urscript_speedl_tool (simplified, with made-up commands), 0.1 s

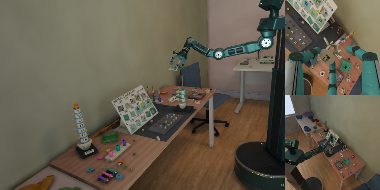R 245 440 1883, -51 83 21, 26 -8 96, 61, tips 0 -45 153, 43 25 153, -18 10 154. Base. Camera 841, -4 33 94, 99 12 0

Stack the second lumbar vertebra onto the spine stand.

speedl(in_tool([-0.001, 0.008, -0.003, 0.00, 0.00, 0.00]), a=5)
rq_move(176)
set_thumb([0.000, 0.000, 0.000])
set_index([0.000, 0.000, 0.000])
set_middle([0.000, 0.000, 0.000])
set_base([-0.045, 0.000, 0.09])
